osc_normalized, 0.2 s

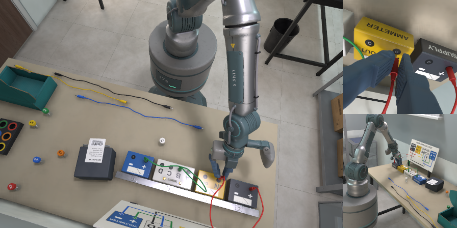R 518 398 87, 39 18 -90, -30 95 6, 10. Base. Camera 712 258 830, -39 -16 -91, -45 89 4

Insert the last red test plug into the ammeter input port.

[0.004, 0.003, -0.025, -0.011, 0.012, -0.001, 0.86, 0.000, 0.000, 0.000]
